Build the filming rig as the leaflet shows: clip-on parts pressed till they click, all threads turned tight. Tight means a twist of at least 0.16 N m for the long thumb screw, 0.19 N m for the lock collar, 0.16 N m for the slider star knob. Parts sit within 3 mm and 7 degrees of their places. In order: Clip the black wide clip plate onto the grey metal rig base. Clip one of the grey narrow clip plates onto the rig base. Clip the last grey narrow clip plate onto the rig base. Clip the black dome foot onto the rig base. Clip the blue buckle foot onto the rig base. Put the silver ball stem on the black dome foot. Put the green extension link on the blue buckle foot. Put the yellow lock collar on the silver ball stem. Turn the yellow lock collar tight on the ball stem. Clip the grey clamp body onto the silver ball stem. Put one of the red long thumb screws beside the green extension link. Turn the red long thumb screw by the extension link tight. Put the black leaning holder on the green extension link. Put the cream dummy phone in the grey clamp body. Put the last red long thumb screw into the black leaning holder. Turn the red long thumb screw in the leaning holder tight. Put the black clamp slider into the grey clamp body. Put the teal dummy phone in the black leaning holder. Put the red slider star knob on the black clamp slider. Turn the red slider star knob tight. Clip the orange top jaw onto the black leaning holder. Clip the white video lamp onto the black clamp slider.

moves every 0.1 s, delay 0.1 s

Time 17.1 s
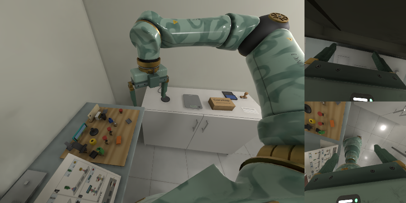C541 R497565327499600500591501541110e570512328 L318654232466594505513500599110e368550189

hold
hold
hold
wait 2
L496508501
L492516501e498508517
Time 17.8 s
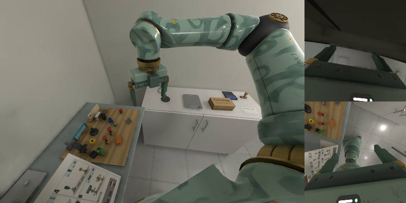C541 R497565327499600500591501541110e570512328 L317654232466594504513500599110e368551190

L492517501e498509518
L494514502500500501500
L495515500
L496514499
L498509499
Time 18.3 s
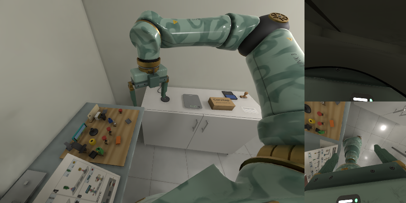C541 R496565327499600500591501541110e568512328 L313662233464593505513500599110e366556198

L502508498499500496500
L507507496499497491500
L513504495499494485500
L518504494499490480500
L522505493499487478500
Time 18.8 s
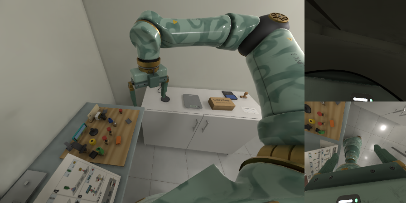C541 R496565327499600500591501541110e569512328 L315663232468595503511500599110e366556198

L523505493499487483500
L524504493499488488500
L528503493500485491500
L530502494501486493500
L529501496501487495500
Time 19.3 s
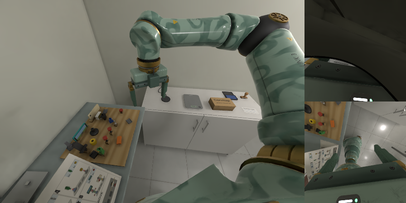C541 R497565327499600500591500541110e571512327 L323664229484599500497500600110e368555196

L527501498501488496500
L528502499501488496500
L529502499501488496500
L528501500502488496500
L528500501502488496500
